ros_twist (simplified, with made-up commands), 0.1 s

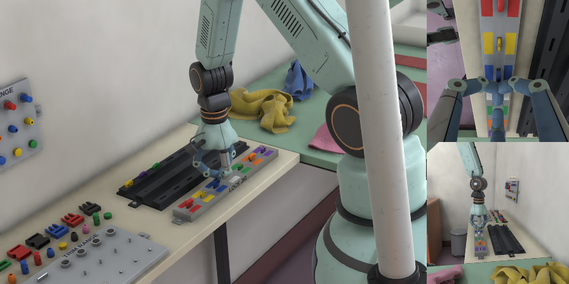R 349 -230 36, 0 0 -100, 69 -72 0, 0, tips 0 -5 132, 5 4 132, -6 3 132. Base. Camera -175 1067 855, 34 -82 -46, -94 -34 -7

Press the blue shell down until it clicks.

twist: {linear: {x: -0.001, y: 0.000, z: 0.021}, angular: {x: 0.00, y: 0.00, z: 0.00}}
gripper: {position: 0.017}
thumb: {thumb_x: 0.000, thumb_y: 0.000, thumb_z: 0.000}
index: {index_x: 0.009, index_y: 0.007, index_z: 0.010}
middle: {middle_x: -0.006, middle_y: 0.005, middle_z: 0.010}
cmd_vel: {linear: {x: 0.000, y: 0.000}, angular: {z: 0.00}}
